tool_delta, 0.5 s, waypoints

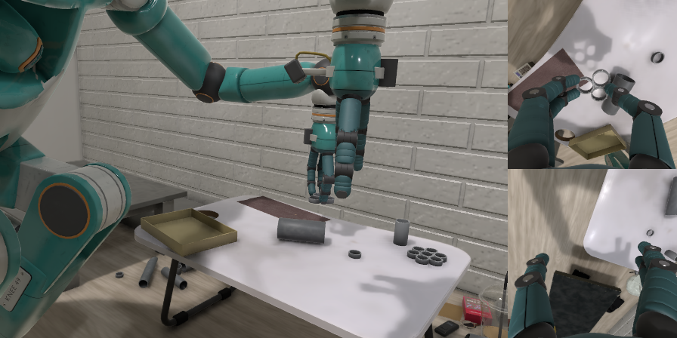R 117 101 474, 0 100 0, 27 0 96, 126, tips 0 -75 146, 12 74 147, -12 74 147. L 146 219 792, 0 100 1, 7 1 -100, 36, tips 0 27 145, 12 -26 146, -12 -26 146. Camera 560, 1 21 98, 100 -3 0

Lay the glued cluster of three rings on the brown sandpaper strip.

L472411535500500500485t500490497i500509498m500509498
